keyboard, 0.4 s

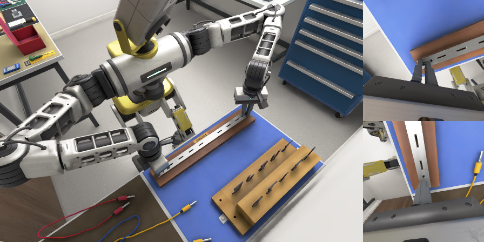R -129 659 295, 0 100 -1, 62 -1 -79, 0. L 215 661 535, 1 100 -1, -100 1 1, 9. Base. Camera 1439, -6 79 60, 100 7 0

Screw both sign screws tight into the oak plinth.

R> r2 z16 L> x9
